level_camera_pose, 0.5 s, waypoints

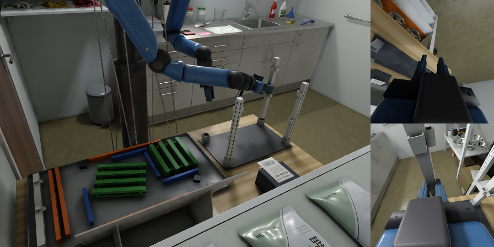R 415 508 1085, 84 33 43, 46 0 -89, 19. L 159 613 1157, 24 96 -15, 41 4 91, 29. Base. Camera 730, 3 56 83, 100 -5 0
R604627521584533543546500411019 L540653539524596485541504591029 B500500500

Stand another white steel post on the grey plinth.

R604631521584533543546500411000
